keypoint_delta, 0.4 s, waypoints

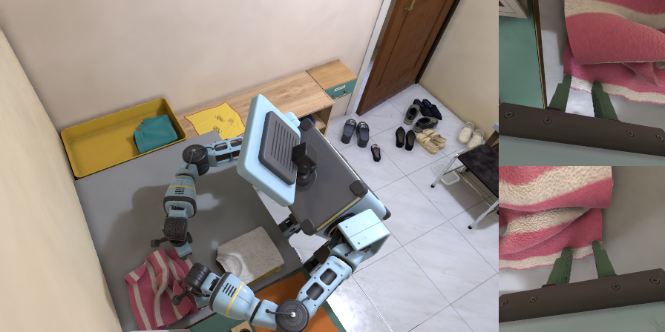R -203 1387 616, 0 100 1, -50 -1 87, 32. L -117 1386 440, 0 100 0, -36 0 93, 33. Base. Camera 1754, 3 80 60, 100 -4 0

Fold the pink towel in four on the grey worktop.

R501503499496500506503500493 L499502502503500492498500506 B500500500
